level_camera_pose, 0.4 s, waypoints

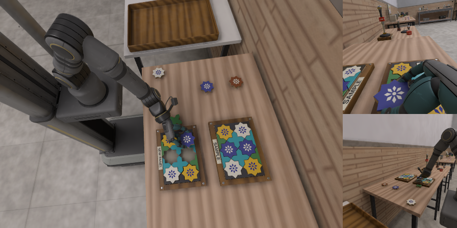R 2 673 185, 77 62 -16, -21 1 -98, 31, tips 13 10 105, 13 71 105, 6 38 53. Base. Camera 1586, -8 91 40, 100 8 0
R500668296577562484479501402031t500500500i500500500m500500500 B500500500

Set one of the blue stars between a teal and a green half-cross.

R484670282576561477471500404016t501518498i501482498
